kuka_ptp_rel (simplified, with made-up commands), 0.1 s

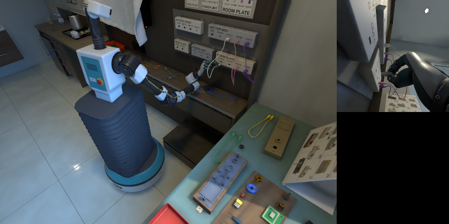R joints 23 28 64 -108 -84 121, 487 -551 994, 21 -97 12, -23 8 97, 3, tips 16 35 124, 24 53 125, 8 54 125, -10 42 56, -22 41 51. Torso joints 268. Base. Camera -655 -841 1643, 62 39 -68, 47 -88 -7

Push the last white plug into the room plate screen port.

PTP_REL {A1 -0.06, A2 1.59, A3 -1.24, A4 1.23, A5 0.37, A6 1.44}
GRIP(0.0)
